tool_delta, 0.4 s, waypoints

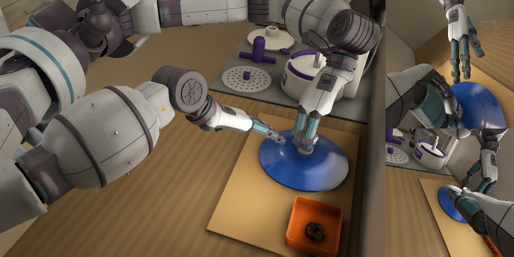R 76 608 639, 1 100 -1, 95 0 31, 35, tips 73 128 92, 38 177 120, 6 190 126. L 270 587 685, 0 100 0, 53 0 85, 38, tips 22 -28 153, 31 -87 155, 6 -87 154. Base. Camera 676, 0 64 77, 100 1 0

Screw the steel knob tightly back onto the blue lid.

R500500500500500500499t500500500i499499499m500500500 L500501500500500530485t502475494i499518495m500509497 B500500500
